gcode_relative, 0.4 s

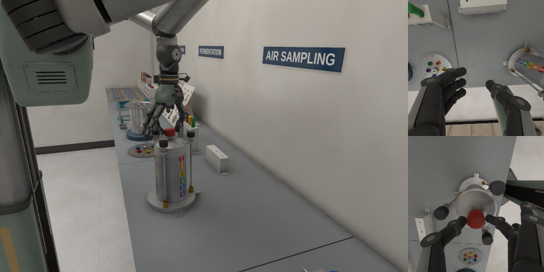R 347 -3 270, -2 -2 -100, -98 -17 2, 34, tips 0 -26 144, 23 86 142, 0 25 147, -23 78 145. L 402 261 282, -1 0 -100, -15 -99 0, 36, tips 0 28 145, 23 -26 147, 0 -26 147, -23 -26 146. Base. Camera 152 -817 527, 34 88 -32, 93 -36 2

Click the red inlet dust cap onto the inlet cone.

T1 G91 G1 X11.9 Y-21.9 Z40.5 A0.6 B-0.2 C0.0 S54.3
T1 M100 (thumb) 0.0 -8.9 0.6
T1 M100 (index) 0.0 15.0 -11.8
T1 M100 (middle) 0.0 7.6 0.1
T1 M100 (ring) 0.0 19.2 -11.0
